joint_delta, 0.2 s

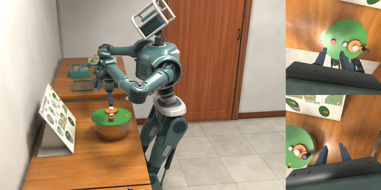R joints 79 45 -76 130 -108 93 65, 389 -122 220, 29 9 -95, 30 -95 0, 37. L joints 86 48 -74 125 -85 102 66, 357 168 251, -1 0 -100, -19 -98 0, 42. Torso joints 431. Base. Camera 641 1868 1007, -25 -89 -39, -96 27 0

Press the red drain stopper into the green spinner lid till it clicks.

L504497502497505505499500 B500500500
